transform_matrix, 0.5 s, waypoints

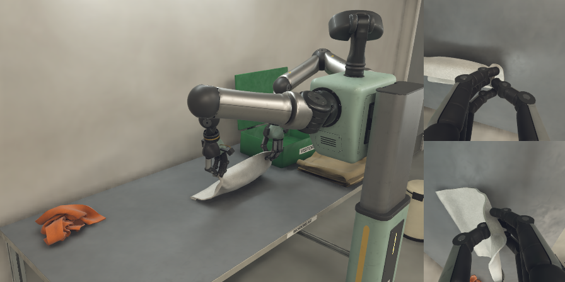R 421 -53 131, 1 15 -99, -100 1 0, 0, tips 0 -5 143, 23 1 144, 0 13 148, -23 2 144. L 425 280 155, 1 -21 -98, -1 98 -21, 0, tips 0 3 142, 23 -1 143, 0 -14 148, -23 0 143. Base. Camera -591 1358 814, 66 -68 -34, -71 -70 2
right matrix: -0.008 -1.000 0.005 0.421 -0.989 0.009 0.147 -0.053 -0.147 -0.004 -0.989 0.131; gripper: 0.000; thumb: 0.000 -0.005 0.143; index: 0.023 0.001 0.144; middle: 0.000 0.013 0.148; ring: -0.023 0.002 0.144
left matrix: -1.000 -0.009 0.011 0.425 -0.011 0.978 -0.207 0.280 -0.009 -0.207 -0.978 0.155; gripper: 0.000; thumb: 0.000 0.003 0.142; index: 0.023 -0.001 0.143; middle: 0.000 -0.014 0.148; ring: -0.023 0.000 0.143
base: 0.000 0.000 0.000

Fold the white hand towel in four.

right matrix: -0.008 -1.000 0.005 0.421 -0.989 0.008 0.147 -0.053 -0.147 -0.003 -0.989 0.130; thumb: 0.000 0.005 0.138; index: 0.023 0.002 0.143; middle: 0.000 0.000 0.143
left matrix: -1.000 -0.009 0.010 0.425 -0.011 0.979 -0.206 0.280 -0.008 -0.206 -0.979 0.153; thumb: 0.000 -0.005 0.138; index: 0.023 0.000 0.143; middle: 0.000 0.000 0.143
